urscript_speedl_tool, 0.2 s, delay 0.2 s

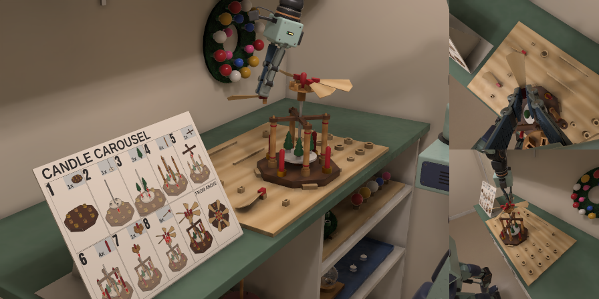R 99 387 1494, -30 95 -8, -28 -1 96, 11. Base. Camera 649, 0 35 94, 100 0 0

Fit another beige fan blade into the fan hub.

speedl(in_tool([-0.095, 0.048, -0.151, -0.18, 0.05, 0.57]), a=5)
rq_move(255)
set_base([0.000, 0.000, 0.00])
